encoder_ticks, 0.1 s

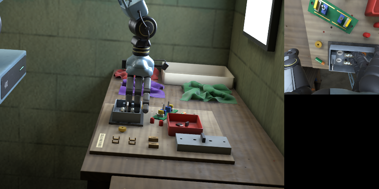R joints -50 41 -14 110 25 29 111, 547 410 859, 1 7 -100, -7 -99 -7, 152, tips 0 -112 163, 30 126 155, 0 75 178, -30 75 178. Torso joints 518. Camera 444 -1261 1326, 7 96 -26, 100 -5 7
1477,2512,1885,3302,2337,2378,3316,152,0,-112,163,30,126,155,0,75,178,-30,75,178,518

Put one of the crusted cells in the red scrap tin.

1481,2519,1890,3301,2341,2371,3313,152,0,-113,164,30,126,155,0,75,177,-30,75,178,518
